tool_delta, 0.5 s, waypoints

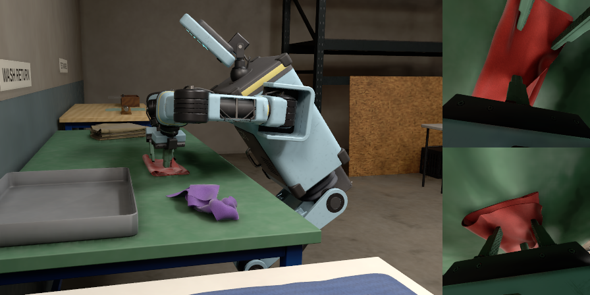R -223 320 1640, 12 90 -41, 97 -3 22, 61. L -197 322 1544, -12 96 23, 88 0 47, 0. Base. Camera 339, 0 17 99, 100 -1 0

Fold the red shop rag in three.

R503502506503501499503 L500500501500500500500
